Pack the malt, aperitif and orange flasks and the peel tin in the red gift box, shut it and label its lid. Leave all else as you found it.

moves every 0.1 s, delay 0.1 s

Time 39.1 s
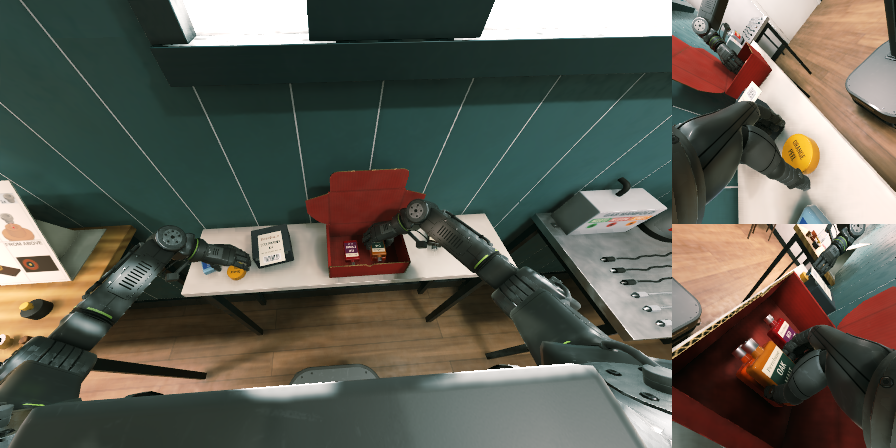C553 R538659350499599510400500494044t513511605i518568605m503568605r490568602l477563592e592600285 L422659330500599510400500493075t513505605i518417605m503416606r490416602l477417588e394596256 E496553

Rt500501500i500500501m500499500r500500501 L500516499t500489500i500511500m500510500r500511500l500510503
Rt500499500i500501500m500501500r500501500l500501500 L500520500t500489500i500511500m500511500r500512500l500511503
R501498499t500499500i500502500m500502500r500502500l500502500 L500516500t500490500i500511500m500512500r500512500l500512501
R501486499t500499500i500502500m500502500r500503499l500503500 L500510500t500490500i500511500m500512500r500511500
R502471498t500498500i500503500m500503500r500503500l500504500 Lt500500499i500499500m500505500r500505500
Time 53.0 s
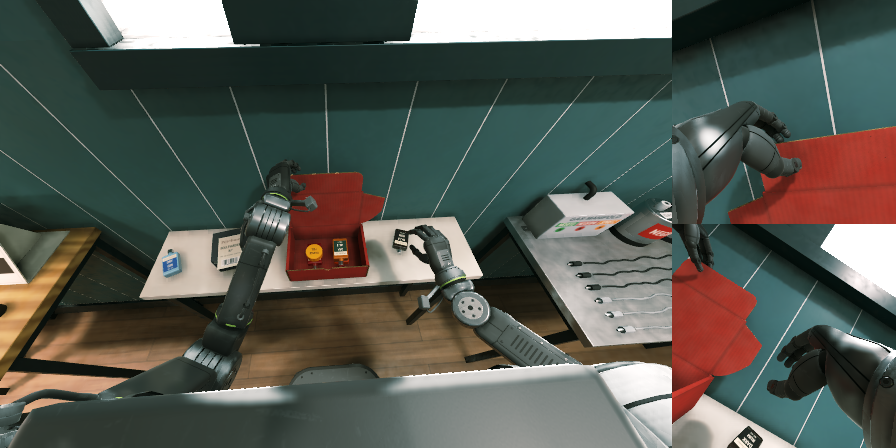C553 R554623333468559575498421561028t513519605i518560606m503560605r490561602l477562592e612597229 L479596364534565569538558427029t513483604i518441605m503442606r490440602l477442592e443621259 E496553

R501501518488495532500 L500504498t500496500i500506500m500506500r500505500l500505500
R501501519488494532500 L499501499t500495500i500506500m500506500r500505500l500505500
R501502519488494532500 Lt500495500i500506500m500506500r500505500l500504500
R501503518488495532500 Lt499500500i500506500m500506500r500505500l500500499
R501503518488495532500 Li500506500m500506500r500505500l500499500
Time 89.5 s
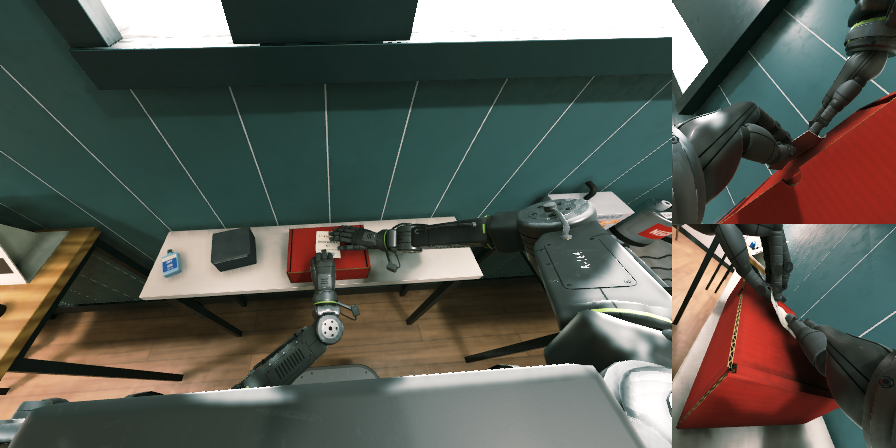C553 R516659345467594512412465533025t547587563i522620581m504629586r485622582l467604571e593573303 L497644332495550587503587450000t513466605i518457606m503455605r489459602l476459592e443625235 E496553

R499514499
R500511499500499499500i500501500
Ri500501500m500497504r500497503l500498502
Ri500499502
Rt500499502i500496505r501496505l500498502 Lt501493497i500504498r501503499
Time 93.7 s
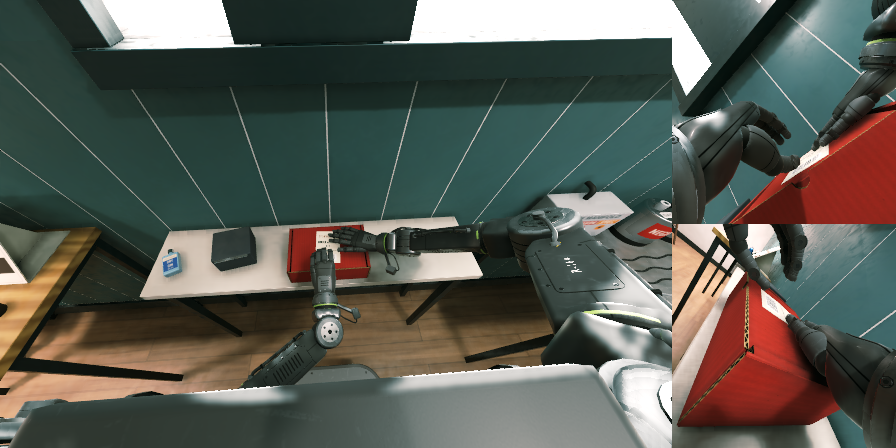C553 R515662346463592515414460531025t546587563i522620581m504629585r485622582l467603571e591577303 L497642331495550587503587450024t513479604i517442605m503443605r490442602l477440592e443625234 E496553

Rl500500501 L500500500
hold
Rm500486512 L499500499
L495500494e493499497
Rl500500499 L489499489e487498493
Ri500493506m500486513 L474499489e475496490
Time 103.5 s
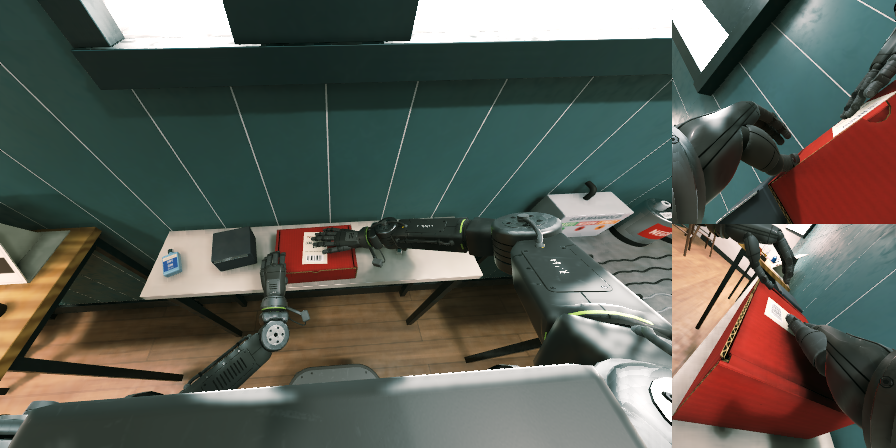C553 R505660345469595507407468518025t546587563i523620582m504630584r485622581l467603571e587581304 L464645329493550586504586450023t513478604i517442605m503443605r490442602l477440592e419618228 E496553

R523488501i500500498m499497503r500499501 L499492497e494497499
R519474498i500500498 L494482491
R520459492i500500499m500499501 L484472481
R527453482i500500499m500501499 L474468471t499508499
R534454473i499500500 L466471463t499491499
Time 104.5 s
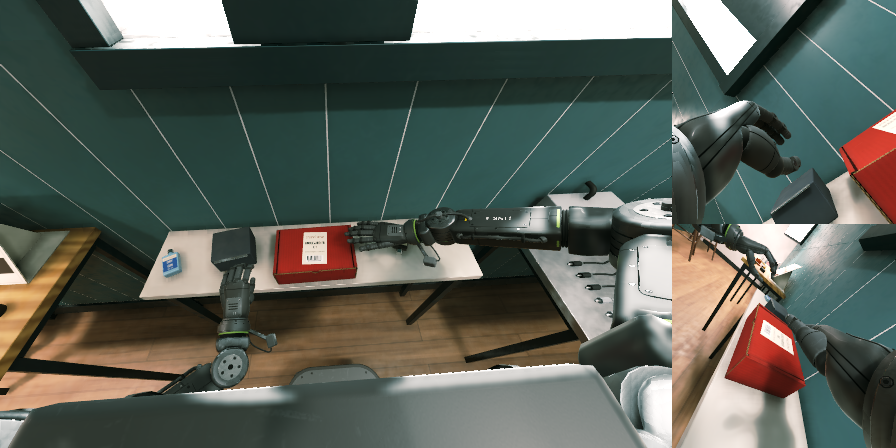C553 R531636333470595507407469519023t546587563i522618585m503629586r486621582l467603571e614559290 L447631311493550586504586450025t513481604i517442605m503443605r490442602l477440592e398601215 E496553

R533471471 L482492482
R525478477e520490464 L488495488
R518485483e514496472
R512490489499500500500e509500480 L497498497
hold
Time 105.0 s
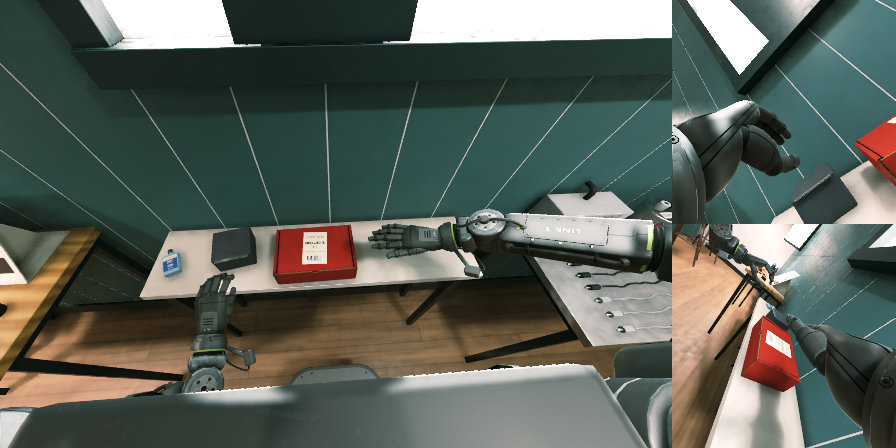C553 R544625322470595507407469519023t546587563i522618585m503629586r486621582l467603571e625551274 L439627305493550586504587450023t513479604i517442605m503443605r490442602l477440592e390592213 E496553

hold
L500500499
hold
hold
hold
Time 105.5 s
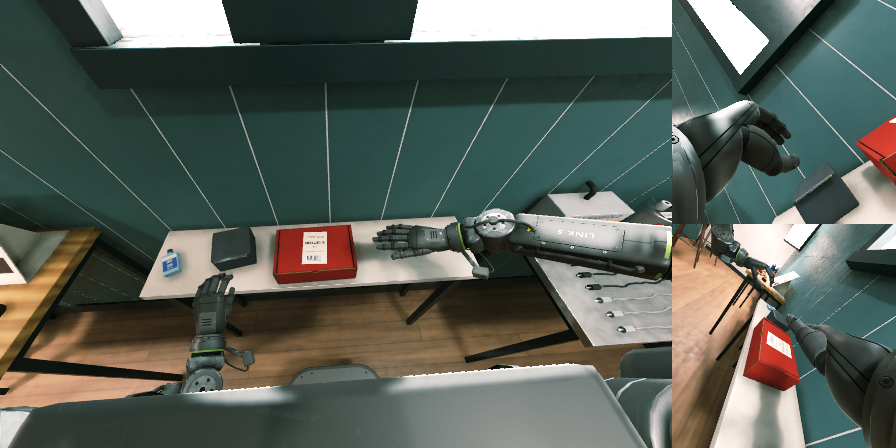C553 R546623321470595506407469519023t546587563i522618585m503629586r486621582l467603571e626551271 L439627304493550586504587450023t513479604i517442605m503443605r490442602l477440592e390591213 E496553

hold
hold
hold
hold
hold
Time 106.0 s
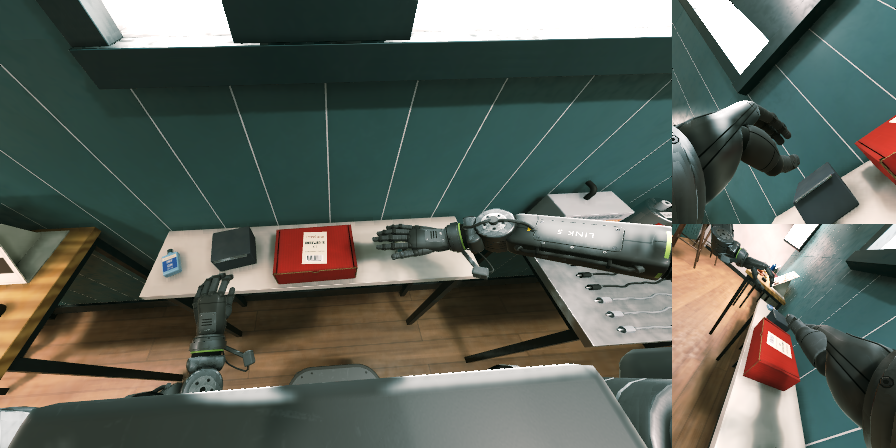C553 R546623321470595506407469519023t546587563i522618585m503629586r486621582l467603571e626551271 L439627304493550586504587450023t513479604i517442605m503443605r490442602l477440592e390591213 E496553

done
